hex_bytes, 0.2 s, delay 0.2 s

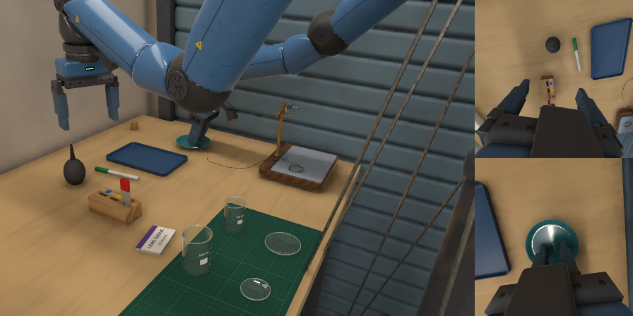R -92 448 1069, -26 96 12, 43 0 90, 26. L -287 289 761, 0 100 0, 73 0 68, 94. Base. Camera 470, 3 43 90, 100 -7 0

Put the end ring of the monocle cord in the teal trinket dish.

82F801701800800800B87800800800800800800000800800800
